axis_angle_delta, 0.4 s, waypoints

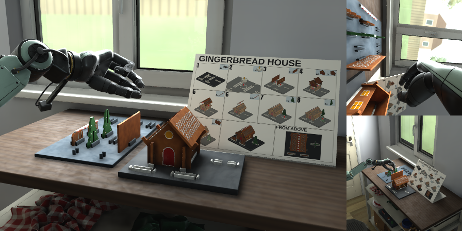R 573 -177 191, 39 -80 -46, 91 27 30, 16, tips 19 38 148, 30 74 150, 8 73 150, -13 48 79. Base. Camera -195 -501 351, 93 27 -26, 28 -96 2

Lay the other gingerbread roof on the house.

position: -1.0 2.0 -1.8; rotation: -0.24 0.24 0.94 27.6; thumb: 0.0 0.0 0.0; ring: 0.0 0.0 -0.1
base: 0.0 0.0 0.0
